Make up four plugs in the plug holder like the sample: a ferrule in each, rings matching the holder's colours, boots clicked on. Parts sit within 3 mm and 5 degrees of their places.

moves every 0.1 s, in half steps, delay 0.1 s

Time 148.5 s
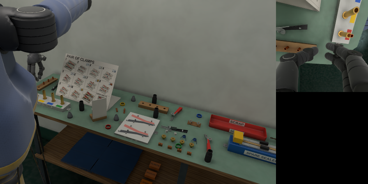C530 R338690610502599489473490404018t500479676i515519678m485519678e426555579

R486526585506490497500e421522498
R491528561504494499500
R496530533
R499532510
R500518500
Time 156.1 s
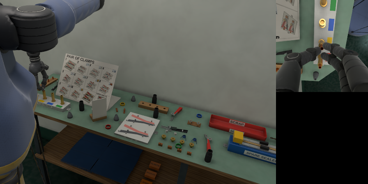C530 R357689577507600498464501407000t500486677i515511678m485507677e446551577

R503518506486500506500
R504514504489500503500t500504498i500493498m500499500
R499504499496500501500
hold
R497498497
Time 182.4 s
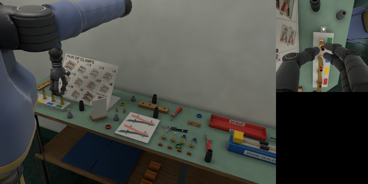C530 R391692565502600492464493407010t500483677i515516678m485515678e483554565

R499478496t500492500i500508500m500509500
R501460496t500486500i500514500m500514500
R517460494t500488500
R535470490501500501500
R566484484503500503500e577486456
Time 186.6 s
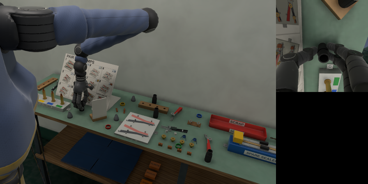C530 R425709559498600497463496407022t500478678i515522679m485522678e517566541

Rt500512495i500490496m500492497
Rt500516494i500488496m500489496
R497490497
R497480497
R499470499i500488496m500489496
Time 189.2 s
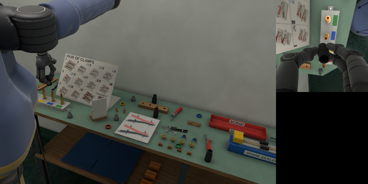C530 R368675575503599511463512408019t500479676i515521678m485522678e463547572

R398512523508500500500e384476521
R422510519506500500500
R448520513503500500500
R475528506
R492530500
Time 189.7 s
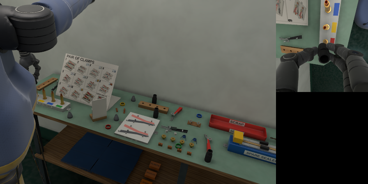C530 R344679581505599516464517408019t500479676i515521678m485522678e435544578

R499516499
R499504499
hold
hold
R499504496503498500500
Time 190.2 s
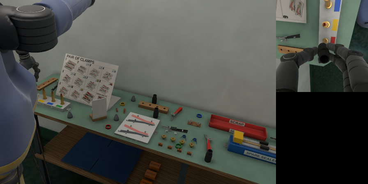C530 R343683582505598517463517409019t500479676i515521678m485522678e434548578

R500512494
R500516494
R499514499
R499510499
R499506499
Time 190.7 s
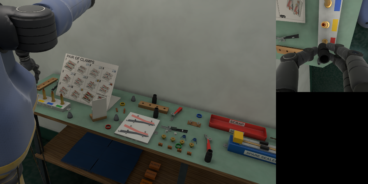C530 R343686581504598518464518408019t500479676i515521678m485522678e433550578

R500504500
R501502501
R501500501496500501500
R500500503490500504500
R501502504482500507500
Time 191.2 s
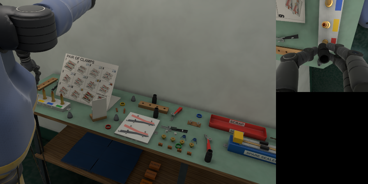C530 R343688582504599517464517408019t500479676i515521678m485522678e434552578

R503504506475500509500
R501500504482500507500
Re513502498
hold
hold
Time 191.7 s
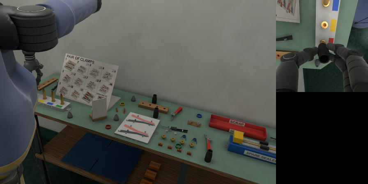C530 R344689583499600502464502407019t500479676i515521678m485522678e441554578

R499516499496500501500
R500534500493500504500
R501544501494502503500
R500542500496500501500
R497536500
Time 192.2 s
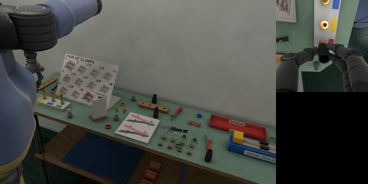C530 R344695583497600499463498407019t500479676i515521678m485522678e442559577

R497526497500500500500e494518500
R499510499e497508500
R499500499e500502500
hold
hold
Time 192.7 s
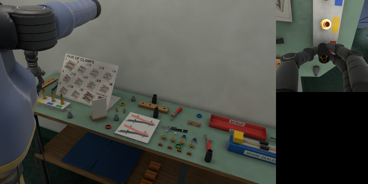C530 R344701584497600497463496407019t500479676i515521678m485522678e441563577

Rt500510496i500492497m500491497
Rt500504499i500497499m500497499
Rt500499500i500501500m500501500
Rt500498500i500502500m500502500
Rt500497500i500503500m500503500
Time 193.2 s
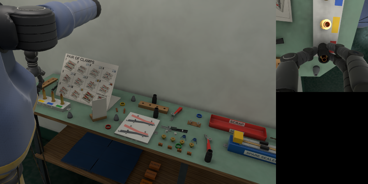C530 R344701584497600498463497407023t500477677i515522678m485523678e441563578

Rt500497500i500503500m500503500
Ri500503500m500503500
Rt500498500m500501500
Rt500498500i500501500
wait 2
R500476497t500496500i500504500m500503500
R500450497
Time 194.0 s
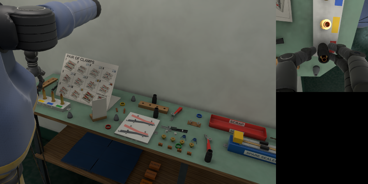C530 R344701584497600498463497407030t500473677i515526678m485526678e441563578

R499422499
R499408493e516442498
R510408490m500501500
R521422481
R539442471
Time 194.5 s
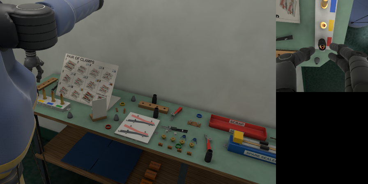C530 R345682583497600498463497407037t500469677i515529678m485529678e446550577

R556456463
R577476453
R596490446e593490471
R611498450e607492462
R617498458
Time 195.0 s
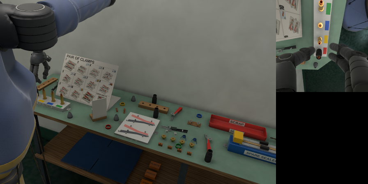C530 R363673573497600498463497407038t500469677i515530678m485530678e465544571

R621498465
R624500471e621504437
R624500476e620500430
R624498479e620500421
R624498482499500499500
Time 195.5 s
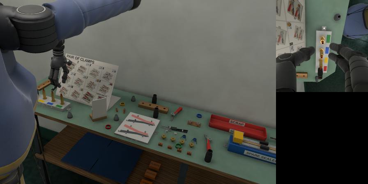C530 R396673564496600498463497407038t500469677i515530678m485530678e497544556

R626500481
R627500482e608508399
R624498485
R626498486
R626498486
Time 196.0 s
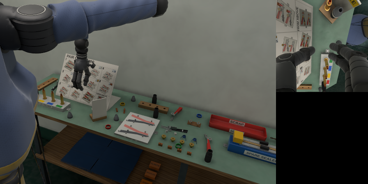C530 R431673560496600498464496407038t500469677i515530678m485530678e528545529

R627500485e578518383
R624500485
R626498486500500497500
R624498485
R626498486
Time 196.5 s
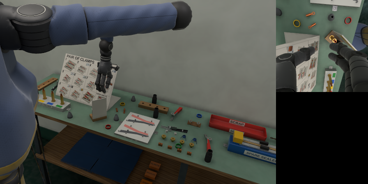C530 R466674557496600497464496407038t500469677i515530678m485530678e549551497

R627498485
R627498485
R626498486500500497500
R624500488e515526419
R626504489e511528429
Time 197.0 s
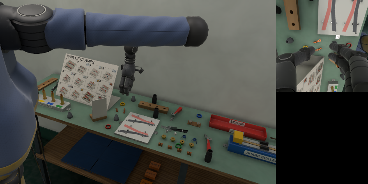C530 R500674553496600497464496407038t500469677i515530678m485530678e558559468

R624510488e509524436
R620516489e505518452
R610528488e503514469
R590534491e501508482
R565544494
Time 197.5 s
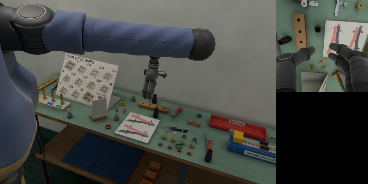C530 R533679551496600497464495407038t500469677i515530678m485530678e561566452

R540548494
R518544498
R504532499
R500516500
hold
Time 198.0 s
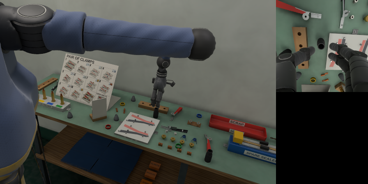C530 R544691550497600497464496407038t500469677i515530678m485530678e561565452

hold
hold
hold
hold
R497496500
hold
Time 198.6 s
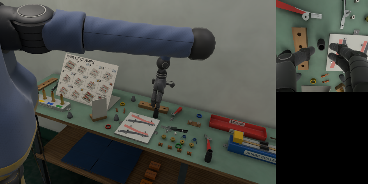C530 R544692550498600497464496407038t500469677i515530678m485530678e561565453

hold
hold
R496512499e500486523
R497528500e499478530
R497542500e496486535
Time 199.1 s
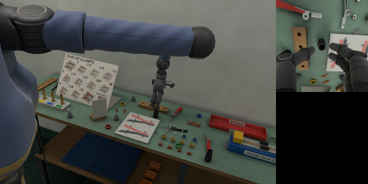C530 R544694550498600497464496407038t500469677i515530678m485530678e561564454

R497546500e496496533
R497544500
R500540497
R499532496
R497520497
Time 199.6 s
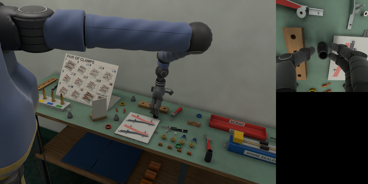C530 R544706551497600496464496407038t500469677i515530678m485530678e560562461

R499508496
R500500497
hold
hold
Rt500505500i500496500m500496500
Rt500506500i500495500m500495500
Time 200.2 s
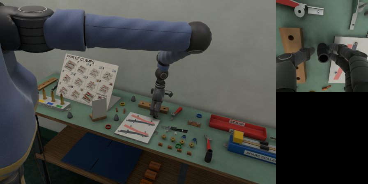C530 R544709551497600497464496407037t500469677i515530678m485530678e559562463

Rt500506500i500495500
Rt500506500i500495500m500495500
Rt500506500i500495500m500495500
Rt500506500i500495500m500495500
Rt500500499i500495500m500501500
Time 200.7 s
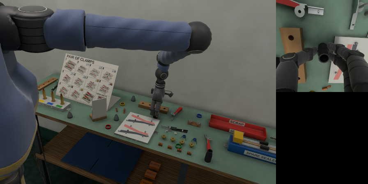C530 R544709551497600497464496407023t500478677i515523678m485523678e559562463

Rt500506497i500496498m500496498
Rt500512495i500492497m500492497
Ri500493497
R497494497m500492498
R497484497
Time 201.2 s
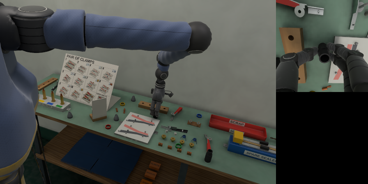C530 R544709551497600497464496407020t500479676i515521678m485523678e559562463

R499474499t500510497
R497468497
R496468499
R497478497
hold
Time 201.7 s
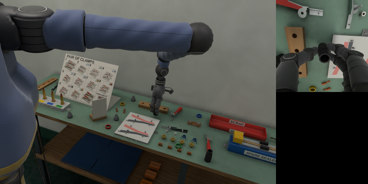C530 R543702550497600497464496407020t500479677i515522678m485523678e560562459

hold
hold
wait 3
R500496497
hold
hold
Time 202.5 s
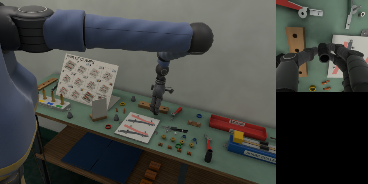C530 R543702550497600497464496407020t500479677i515522678m485523678e560562459

hold
R494474497
R487450499
R470432502
R448426505t500511496i500491497m500491497
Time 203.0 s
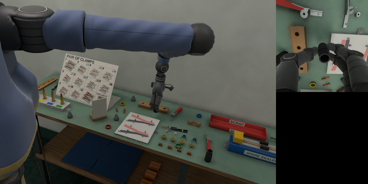C530 R542696550497600497463497407020t500479677i515522678m485523678e560562457

R419428511501500499500t500513495i500490496m500490497
R397436514t500514494i500489496m500488496
R381448515
R373460515501500499500
R371472517503500500500
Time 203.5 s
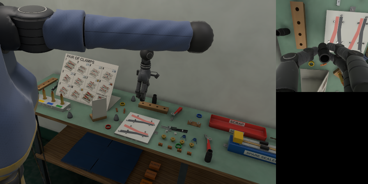C530 R517679554499600499464499407019t500480676i515521678m485522678e560561460

R369476517503500500500
R367480515503500500500
R369486514503500500500
R369486517506500500500e472488594
R369486517e465484601
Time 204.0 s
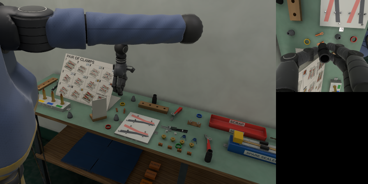C530 R483675559501600503463503407019t500480676i515521678m485522678e555559481

R370484515506500500500e456484608
R369486514e446490612
R370486515504500499500e437490615
R369488514506500500500
R369486514506500500500
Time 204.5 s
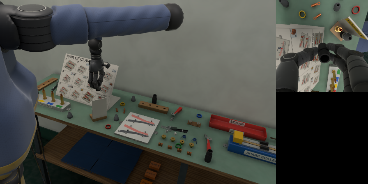C530 R448672563502600507463507407019t500480676i515521678m485522678e541555512

R370486515504500499500
R367486515504498499500e399482611
R367486515506498500500e390480605
R370484515e386486596
R370484515503500500500
